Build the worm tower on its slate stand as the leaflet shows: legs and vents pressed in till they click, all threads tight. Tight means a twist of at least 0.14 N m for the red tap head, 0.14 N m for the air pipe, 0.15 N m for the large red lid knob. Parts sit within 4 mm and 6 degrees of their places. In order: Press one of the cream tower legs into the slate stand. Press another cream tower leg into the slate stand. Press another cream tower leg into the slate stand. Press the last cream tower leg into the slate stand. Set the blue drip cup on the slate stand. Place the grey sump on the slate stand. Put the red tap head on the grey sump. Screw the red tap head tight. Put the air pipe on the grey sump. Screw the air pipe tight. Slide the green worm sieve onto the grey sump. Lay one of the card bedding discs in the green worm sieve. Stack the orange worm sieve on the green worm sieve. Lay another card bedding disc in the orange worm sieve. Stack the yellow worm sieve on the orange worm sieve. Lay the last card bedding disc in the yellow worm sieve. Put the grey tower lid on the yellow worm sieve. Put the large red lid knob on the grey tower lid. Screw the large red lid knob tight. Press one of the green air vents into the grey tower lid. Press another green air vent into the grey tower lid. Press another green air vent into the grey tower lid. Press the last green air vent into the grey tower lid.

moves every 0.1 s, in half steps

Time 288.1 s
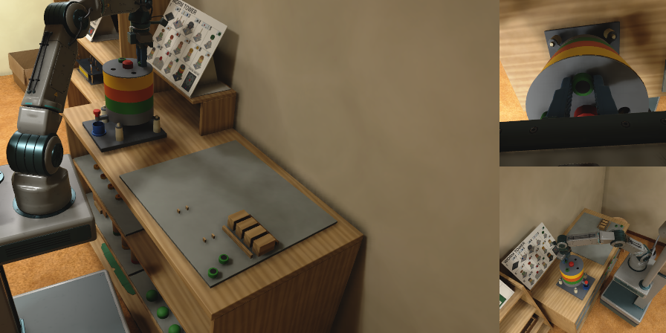C535 R415666642501600501555501416026e381604560

R500502500498500501500
hold
hold
hold
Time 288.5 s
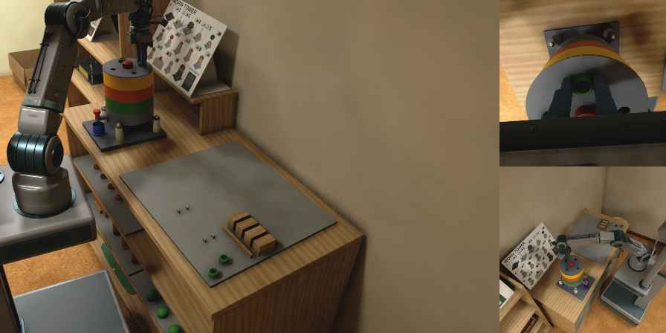C535 R415666642501600500555500416026e381604560

hold
hold
R499498498
R499496498
R499494498
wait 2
R500498500500500500500
R500500500500500500516
R500502500
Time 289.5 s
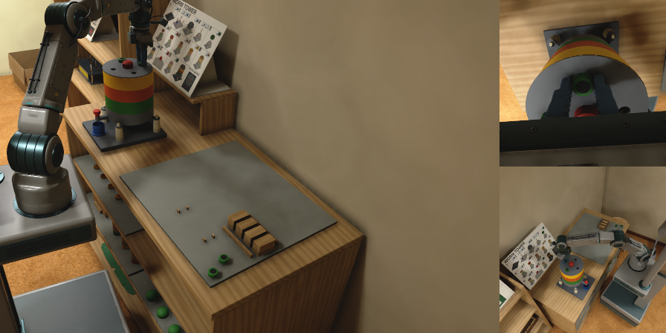C535 R415666642501600500555499416042e381604560

R500502500500500500500
hold
R500496500
R500470496
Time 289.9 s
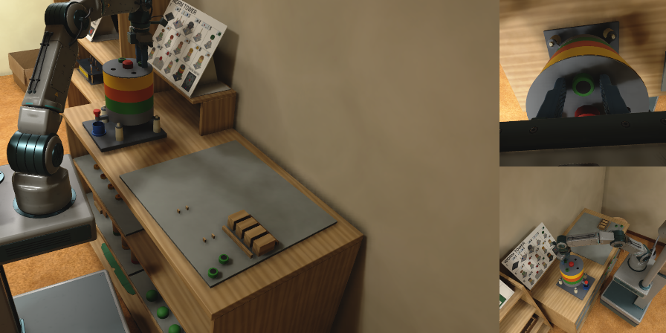C535 R415666642501600500555499416042e381604560

R506444489
R522438460500496500500
R538452428500494500500
R548480407500494500500
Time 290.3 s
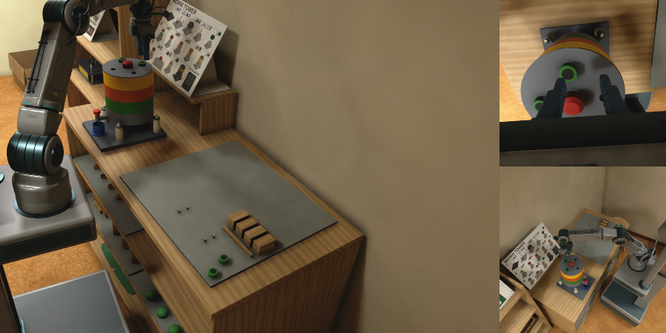C535 R419656635501600500557499417042e383599554

R551506399500494500500
R553528398500492500500
R554536400500492500500
R554540400498494501500
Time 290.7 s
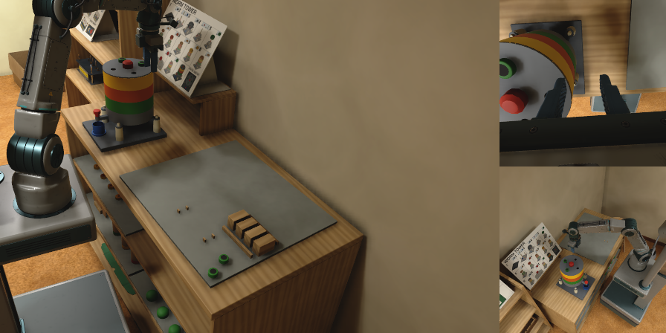C535 R429660614501600501561500420042e384589539

R550542401497494499500
R550542401499494498500
R550540401500492500500
R553540402500494500500e505486463
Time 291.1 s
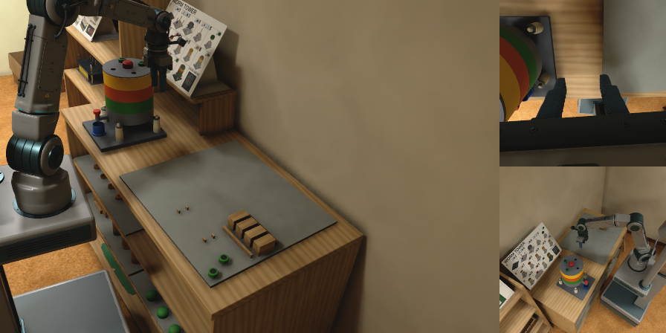C535 R439668594501600500564500423042e386584528

R553542402500494500500
R550542401500494500500
R552542400498492501500
R552540400497492499500
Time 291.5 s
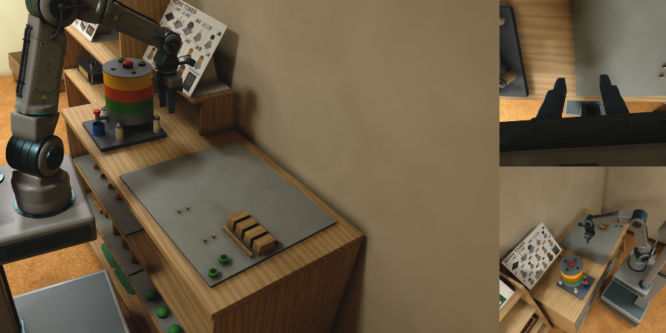C535 R450677574500600500568500426042e388582522

R550542401499494498500
R550542401500494500500
R553542402500494500500
R553542402500494500500
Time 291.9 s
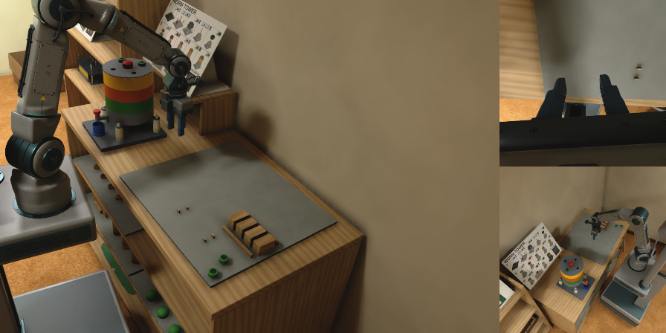C535 R460685554500600500571500430042e393582518

R552542400499494498500
R552542400499492498500
R551542403500492500500
R551542403498494501500
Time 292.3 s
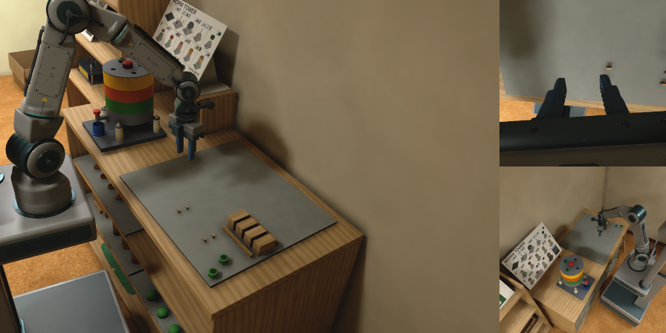C535 R470694534500600501575500434042e400584518

R552540400498494501500e553518505
R552540400499494498500
R552542400499494498500
R550542401500494500500
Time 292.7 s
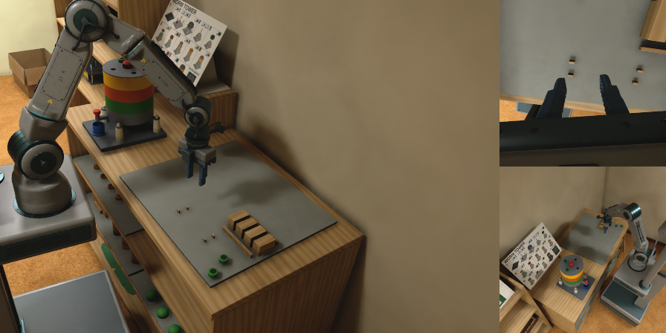C535 R481702514500600500577500437042e412588517

R550542401500492500500
R551542403499492498500
R552542400499494498500
R552542400500494500500
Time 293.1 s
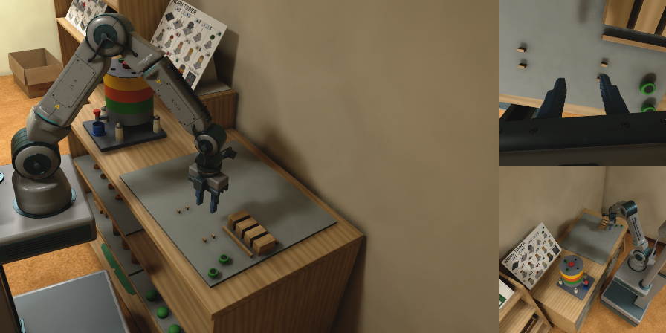C535 R491711494500600500581500441042e427595512

R552542400500494500500e569544463
R551542403499492498500
R548540407499492498500
R542534418
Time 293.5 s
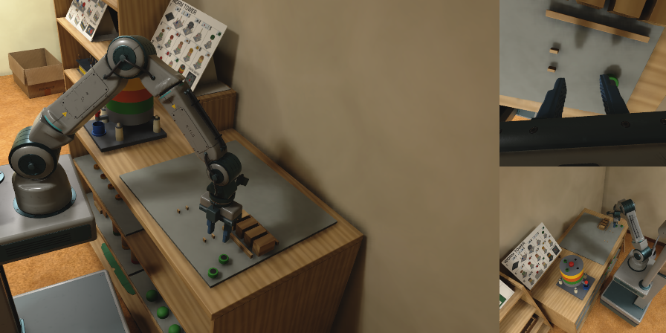C535 R500719476500600500583500445042e440604503

R532526438500496500500
R517514469
R506504489
hold
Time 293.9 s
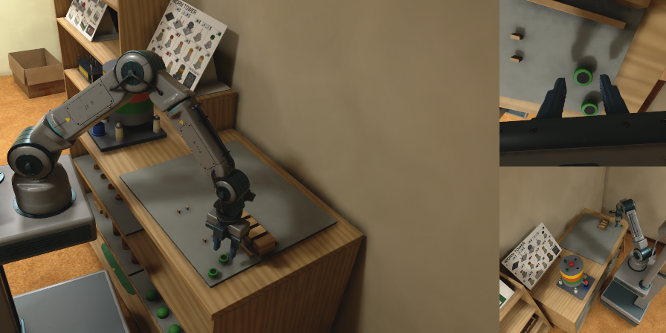C535 R506723465500600500585500447042e445609498

hold
hold
R499514498
R499528498
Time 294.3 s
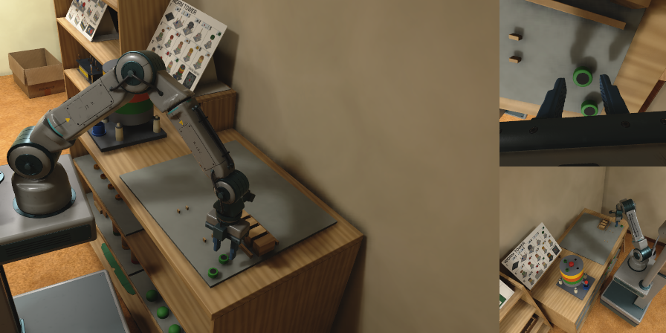C535 R505725465500600500585500447042e446609497

R497534499
R498528501
R498518501
hold
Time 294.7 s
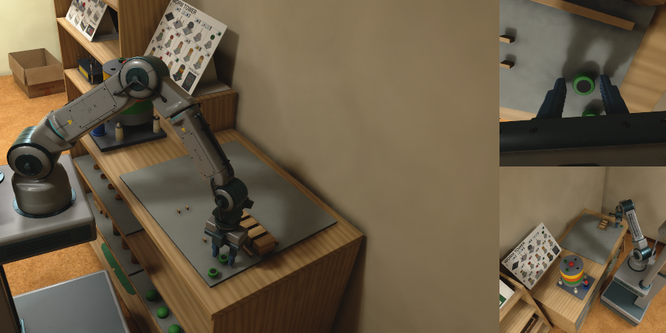C535 R505730465500600500585500447042e448612497

hold
R502498499499502498472
hold
R500500500500500500500
